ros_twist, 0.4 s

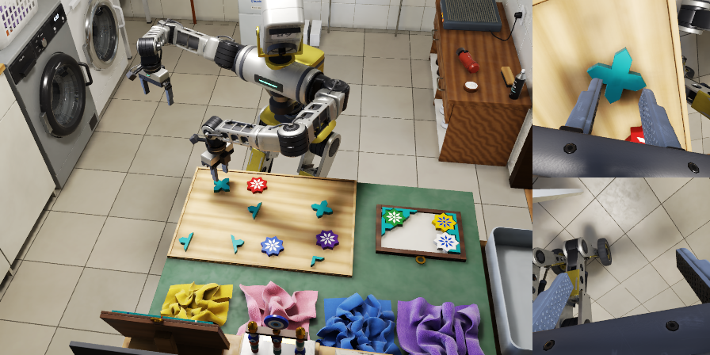R 280 -380 193, 0 0 -100, 0 -100 0, 110. L 376 -26 70, 0 0 -100, -100 5 0, 40. Base. Camera 1325 901 1413, -55 -42 -72, -58 81 -3

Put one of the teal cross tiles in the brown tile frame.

right_twist: {linear: {x: 0.000, y: 0.000, z: 0.000}, angular: {x: 0.00, y: 0.00, z: 0.00}}
right_gripper: {position: 0.110}
left_twist: {linear: {x: 0.001, y: -0.049, z: -0.013}, angular: {x: 0.01, y: 0.00, z: -0.05}}
left_gripper: {position: 0.040}
cmd_vel: {linear: {x: 0.000, y: 0.000}, angular: {z: 0.000}}
